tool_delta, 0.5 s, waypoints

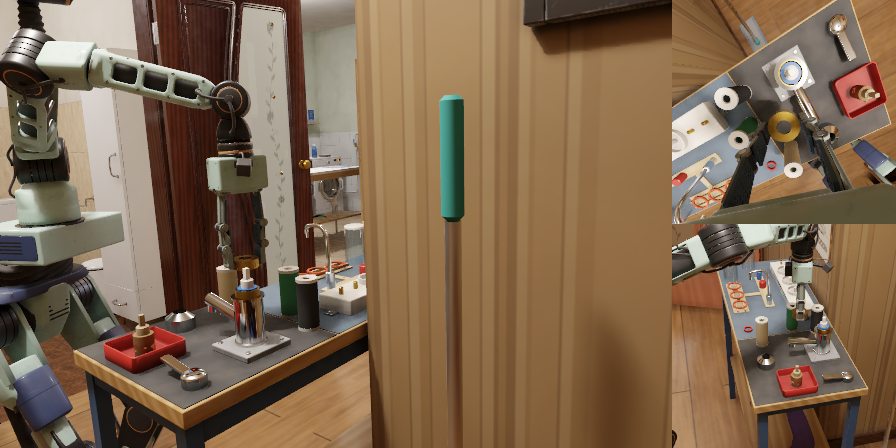R -183 213 945, 0 100 0, -82 0 -57, 50. Camera 365, -1 17 99, 100 5 0

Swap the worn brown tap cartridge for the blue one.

R573533471500500421489
